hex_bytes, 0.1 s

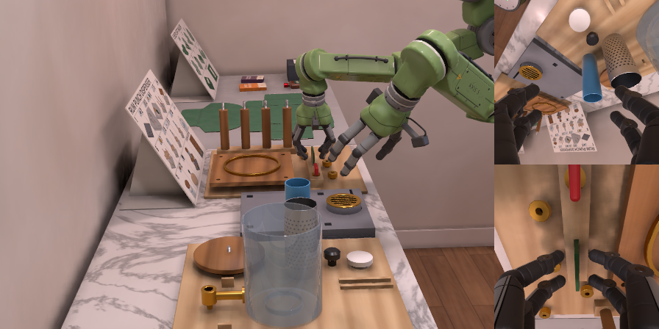R 157 632 1782, 0 99 17, -100 0 0, 30, tips 18 -23 147, 18 23 146, -18 23 146, -18 -23 146. L 196 454 1251, -40 82 41, -72 0 -70, 94, tips 19 55 147, 18 -55 147, -18 -55 147, -18 54 147. Base. Camera 697, -1 35 94, 100 4 0

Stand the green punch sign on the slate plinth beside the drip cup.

800800800800800800D60800800800800800800800800800800800800800800800800800800403800800800800800800800800800800800800800800800
